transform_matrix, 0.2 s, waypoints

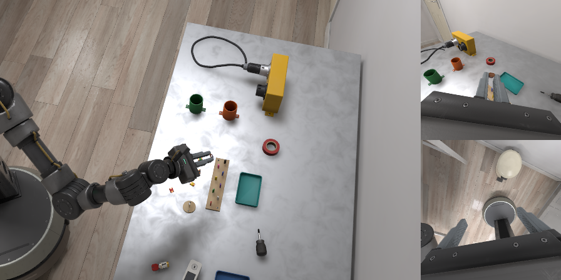R 456 36 275, 0 0 -100, 0 -100 0, 110. L 412 794 200, -12 91 -40, 98 4 -19, 12. Camera 1026 443 1559, -43 25 -87, 40 92 6
right matrix: 1.000 0.000 0.000 0.456 0.000 -1.000 -0.001 0.036 0.000 0.001 -1.000 0.275; gripper: 0.110
left matrix: 0.156 0.980 -0.120 0.412 0.418 0.045 0.907 0.794 0.895 -0.192 -0.403 0.200; gripper: 0.012

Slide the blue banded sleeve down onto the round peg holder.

left matrix: 0.104 0.991 -0.083 0.432 0.511 0.019 0.860 0.760 0.854 -0.132 -0.504 0.159; gripper: 0.000
